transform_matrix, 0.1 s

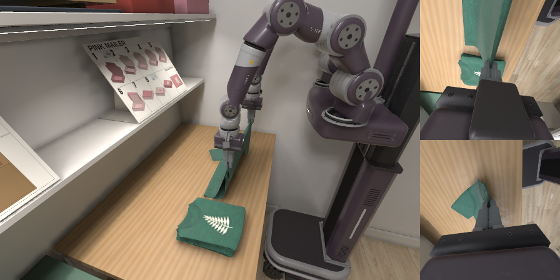R 394 -66 947, 0 1 -100, -100 5 0, 5. L 411 314 949, 0 0 -100, -100 3 0, 5. Base. Camera 264 895 1410, 30 -80 -52, -94 -33 -4
right matrix: -0.048 -0.999 -0.001 0.394 -0.999 0.048 0.006 -0.066 -0.006 0.001 -1.000 0.947; gripper: 0.005
left matrix: -0.026 -1.000 -0.003 0.411 -1.000 0.026 -0.001 0.314 0.002 0.003 -1.000 0.949; gripper: 0.005
base: 0.000 0.000 0.000

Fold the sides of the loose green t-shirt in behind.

right matrix: -0.047 -0.999 -0.006 0.381 -0.999 0.047 0.004 -0.068 -0.004 0.006 -1.000 0.967; gripper: 0.007
left matrix: -0.026 -1.000 -0.009 0.399 -1.000 0.026 -0.003 0.313 0.003 0.009 -1.000 0.969; gripper: 0.007
